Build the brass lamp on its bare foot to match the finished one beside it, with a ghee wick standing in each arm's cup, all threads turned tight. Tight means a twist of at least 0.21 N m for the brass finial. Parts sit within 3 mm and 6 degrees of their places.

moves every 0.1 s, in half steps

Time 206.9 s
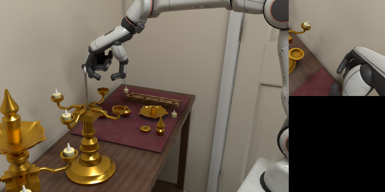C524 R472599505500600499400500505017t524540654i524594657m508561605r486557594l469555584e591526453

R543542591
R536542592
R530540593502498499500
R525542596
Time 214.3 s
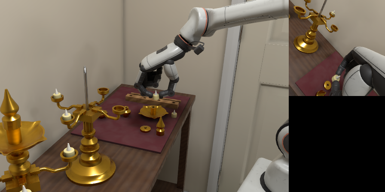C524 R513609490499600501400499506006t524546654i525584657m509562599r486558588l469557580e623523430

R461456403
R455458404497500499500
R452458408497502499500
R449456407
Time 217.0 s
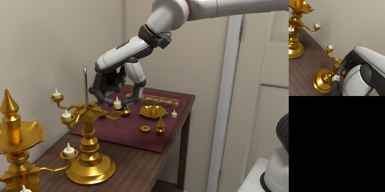C524 R486591439499600498400499508006t524546654i525584656m509562599r486558588l469557580e622522438

R502514499
R501510502t501502500m500500499r500500499l501500499
R501504502
hold
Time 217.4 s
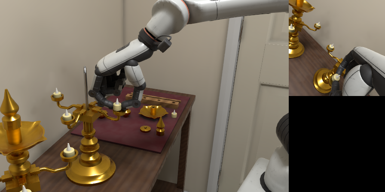C524 R486593438499600498400499509006t524545655i526583656m509562598r486558588l470557579e622522438

hold
R503488501
R504478503
R505474509
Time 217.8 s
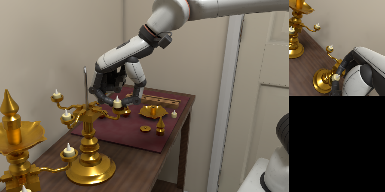C524 R486590439499600498400499508006t525545655i525583656m509562598r486558588l470557579e622522438

R509478516
R512484523
R515492524
R511498517
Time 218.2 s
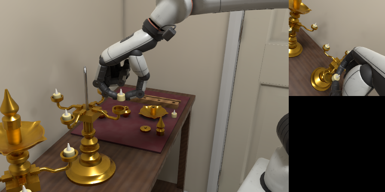C524 R488588443499600498400499509006t525545655i525583656m509562598r486558588l470557579e624522437

hold
hold
hold
R495502487
R488508474497500499500
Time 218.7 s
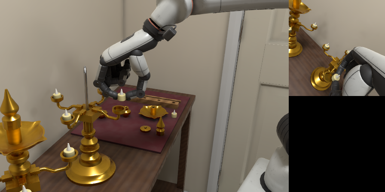C524 R488588442499600498400499509006t525545655i525584656m509562598r486558588l470557579e624522437

R490516478
R496520489
R501518497
R501514502
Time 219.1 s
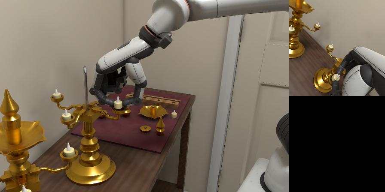C524 R486592439499600497400500509006t525545655i525584656m509562598r486558588l470557579e622522437

R501508502498500501500
hold
hold
R503488501
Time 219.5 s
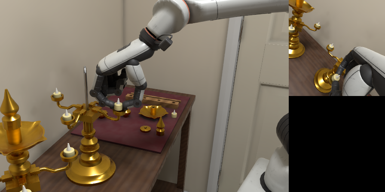C524 R486593439499600496400499509006t525545655i526583656m509562598r486558588l470557579e622522437

R504478503
R505474509
R506478515
R509484520
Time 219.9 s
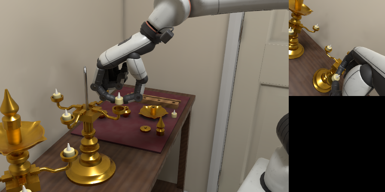C524 R487589440499600496400499509006t525545655i525583656m509562598r486558588l470557579e623522437

R512492523
R509496516
hold
hold
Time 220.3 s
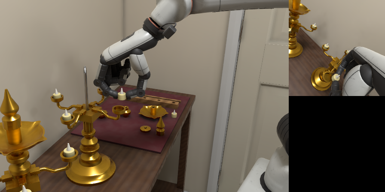C524 R488588443499600496400499509006t525545655i525583656m509562598r486558588l470557579e624522437

hold
R495504487499500498500
R489510476
R491516480499500498500
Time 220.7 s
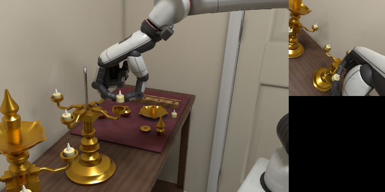C524 R487589441500600496400500509006t525545655i525583656m509562598r486558588l470557579e623522437

R496520489
R500520496
R502516499
hold
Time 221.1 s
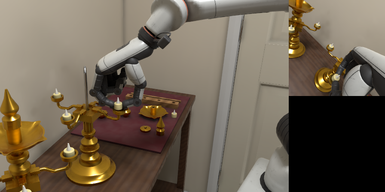C524 R486593439500600496400501508006t525545655i526583656m509562598r486558588l470557579e622522437

hold
hold
hold
R501490502
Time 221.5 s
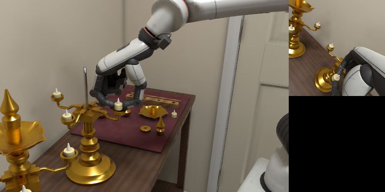C524 R486593439500600496400501509006t525545655i526583656m509562598r486558588l470557579e622522437

R501478502
R504474507
R508478514
R511484521
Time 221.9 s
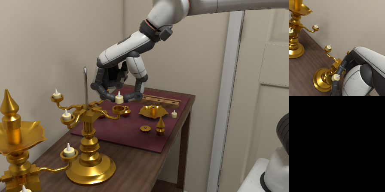C524 R487588441500600496400501509006t525545655i525583656m509562598r486558588l470557579e622522437

R511492524
R509498516
hold
hold
R501498502
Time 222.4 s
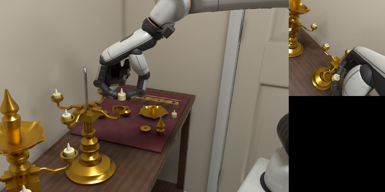C524 R488588443500600496400501509006t525545655i525583656m509562598r486558588l470557579e623522437

hold
hold
R497504486
R492510473
R492518477
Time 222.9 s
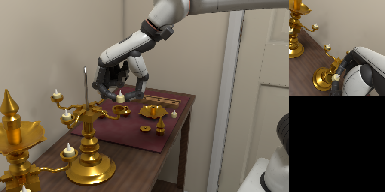C524 R487589440501600496400501509006t525545655i525583656m509562598r486558588l470557579e623522437

R496520489
R500518496
R500512500
R502508504
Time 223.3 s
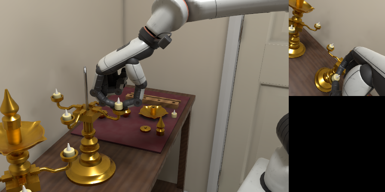C524 R486593439500600496400501508006t525545655i526583656m509562598r486558588l470557579e622522437

hold
hold
hold
R503496501
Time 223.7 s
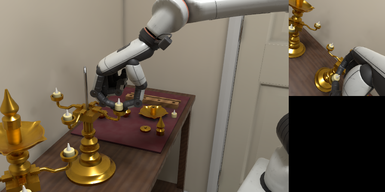C524 R487593439500600496400501508006t525545655i526583656m509562598r486558588l470557579e622522437

R503494501
hold
hold
hold
Rt500501499i500499500
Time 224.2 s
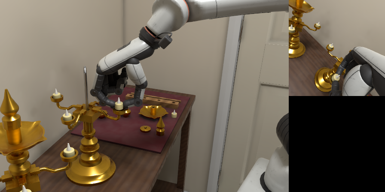C524 R487592439500600496400501509006t525545655i525583656m509562598r486558588l470557579e622522437

Rt500501500i500499500
Rt500499500i500501500
Rt500498500i500502500
Rt500497500i500503500
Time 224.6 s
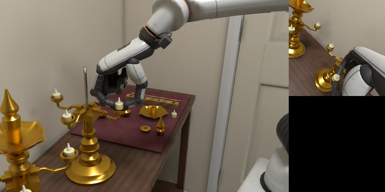C524 R487592439500600496400501509008t524544655i526584656m509562598r486558588l470557579e622522437

Rt500497500i499504500
Rt500497500i499508501m500500503r500500502l500499502
Rt500499500i498508501r500500503l500499503
Ri499507501m500499505l500498504
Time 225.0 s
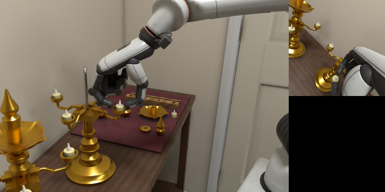C524 R487593439500600496400501509015t524541655i524592657m509562601r486558590l470556581e622522437

Rt500501500i500502500m500500503r500500503l500500502
Ri500499500m500500503r499500503l500500503
Ri500498500m500501502
Ri500498500
hold
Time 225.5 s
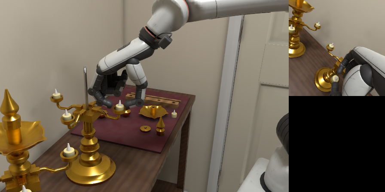C524 R487593439500600496400501509014t524541655i524592657m509562604r485558593l469556585e622522437

Rm500500501l501500500
R503484501t500498500i500501500
R503460501
R512444498500502500500
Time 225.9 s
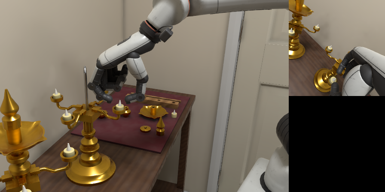C524 R487587439500600496400501509016t524540655i524593657m509562605r485558593l470556585e623522437

R532440492500508500500
R556446490500518500500
R578454492500528500500
R570482516501532497500
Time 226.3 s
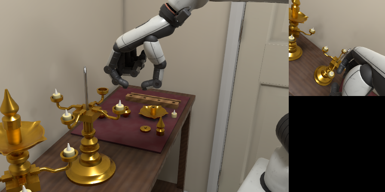C524 R500577437499600495403500525017t524539655i524593657m509562605r485558593l470556585e634524438

R545516553503534496500
R517546582503534496500
R506558595501532497500
R503560601501530497500
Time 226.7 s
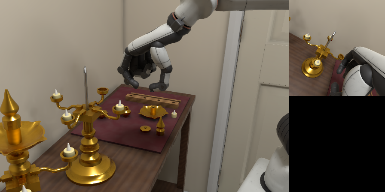C524 R504586455499600495412501548017t524539655i524593657m509562605r485558593l470556585e638525436

R502560599504530498500
R505560597504532498500
R511560596504532498500
R520562596504532500500
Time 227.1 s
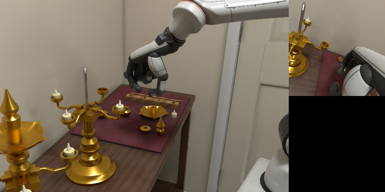C524 R505599475499600496425502566017t524539655i524593657m509562605r485558593l470556585e633524433

R527564595504532500500
R535564593504532500500
R542562589504532498500
R548560583505532497500
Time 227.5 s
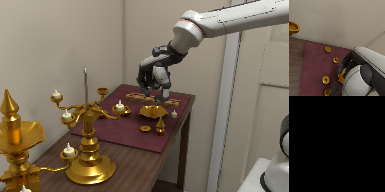C524 R512612495499600497443502582017t524539655i524593657m509562605r485558593l470556585e628523432

R555562584506532499500
R561562578504532500500
R564562577504532498500
R564562577504532498500
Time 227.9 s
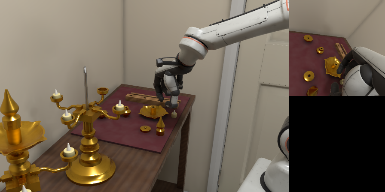C524 R525625512499600498464501593017t524539655i524593657m509562605r485558593l470556585e623523432

R564560577504530498500
R557552567504528498500
R544542551504522498500
R529528532504514498500
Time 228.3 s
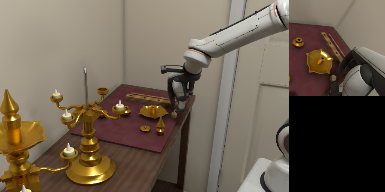C524 R535635524499600499481501598017t524539655i524593657m509562605r485558593l470556585e617522435

R514512513504506498500
hold
hold
hold
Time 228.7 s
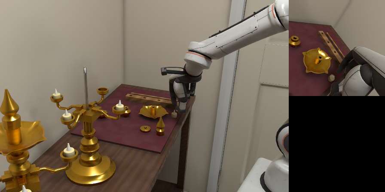C524 R536636525499600500482500598017t524539655i524593657m509562605r485558593l470556585e616522436

hold
R497518515
R495534528
R495544521
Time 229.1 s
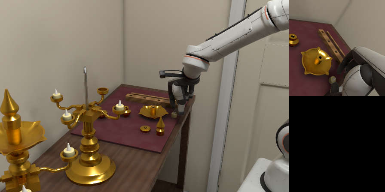C524 R535641529500600500482500598017t524539655i524593657m509562605r485558593l470556585e612522439

R499542507
R503526501
R502508499
hold
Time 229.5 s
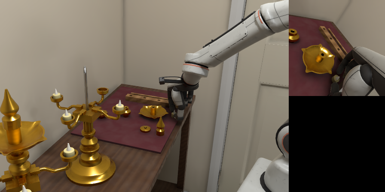C524 R535646529500600500482500598017t524539655i524593657m509562605r485558593l470556585e609522442

hold
Rt500504500i500497500
Rt500506500i500495500
Ri500495500
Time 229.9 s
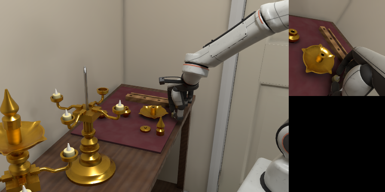C524 R535646529500600500482500598011t524544655i524590657m509562605r485558593l470556585e609522442

Ri501494500
Ri501494500
Rt500501500i501494500
Rt500503500i501494500
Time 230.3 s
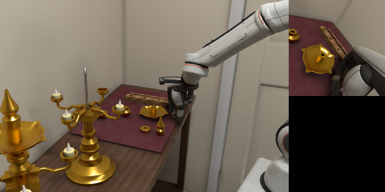C524 R535646529500600500482500598006t524545655i526584658m509561605r485558593l470556585e609522442

Rt500500499i500498499m500500499l500500499
Ri500499498m500500497r500500497l500500497
Rm500500496r500500496l501500496
Rt500504499i500497499m500500496r500500496
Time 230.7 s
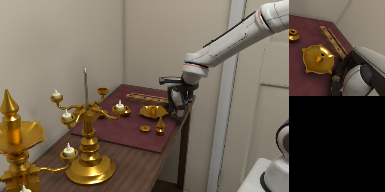C524 R535646529500600500482500598007t524544655i526584656m509562602r486557590l470556581e609522442

Rm500500496r500501497l501501498
hold
R501494502
R501476502500498500500
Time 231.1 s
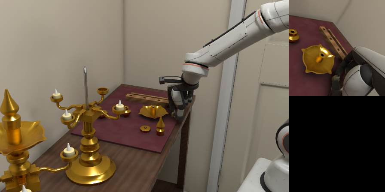C524 R535645529500600500482500598006t524546655i525584657m509562599r486558588l470557580e609522442

R502452499500494500500
R502428499500486500500
R498412496500476500500
R486410487500470500500
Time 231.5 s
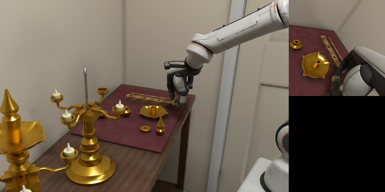C524 R535629529499600501469499595006t524546655i525584657m509562599r486558588l470557580e617522435

R471420472500466500500
R451436456497464499500
R435448444497464499500
R429458436498466501500
